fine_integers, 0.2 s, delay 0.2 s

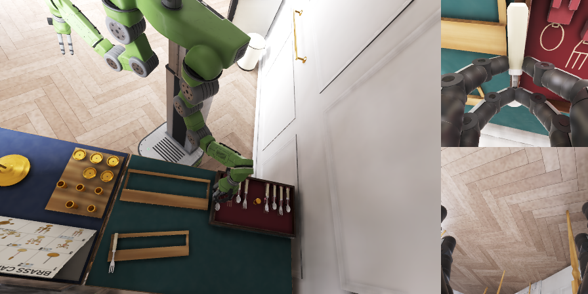R 187 -619 188, 8 -30 -95, 49 84 -23, 126, tips 18 -74 147, 18 74 147, -18 74 147, -18 -74 147. L 229 532 112, 36 4 -93, -56 81 -18, 8, tips 18 13 146, 18 -11 146, -18 -4 146, -18 6 146. Base. Camera 529 501 1100, -46 -12 -88, -63 75 22
18741,-61898,18833,7282,28690,-4121,12610,1844,-7384,14667,1842,7367,14672,-1842,7367,14673,-1842,-7366,14673,22899,53215,11236,-8661,26330,-1090,783,1844,1259,14589,1842,-1124,14615,-1842,-441,14639,-1842,628,14611,0,0,0

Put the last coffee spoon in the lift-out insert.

18717,-61903,18827,7286,28702,-4112,12610,1844,-7381,14669,1842,7362,14674,-1842,7362,14674,-1842,-7362,14674,16062,53131,9551,-8340,26400,-1475,42,1844,212,14134,1842,457,13878,-1842,1292,13729,-1842,-898,13816,19,-16,-1
